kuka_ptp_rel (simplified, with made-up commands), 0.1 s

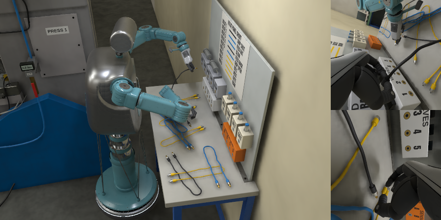R joints 79 17 -105 115 26 -112 74, 431 -114 34, 12 -60 -79, 98 20 0, 12, tips 17 28 106, 18 66 108, 6 44 74. L joints 92 57 -77 111 96 -55 -47, 508 170 211, 44 0 -90, 0 100 0, 2, tips 18 -34 107, 20 -57 108, 6 -46 62. Torso joints 319. Base. Camera 104 -1547 1245, 10 79 -61, 99 -14 -2

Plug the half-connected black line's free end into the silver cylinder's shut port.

R: PTP_REL {A1 -0.78, A2 -0.23, A3 -0.61, A4 -1.08, A5 -0.87, A6 0.81, A7 0.19}
R: GRIP(11.7)
L: GRIP(0.0)
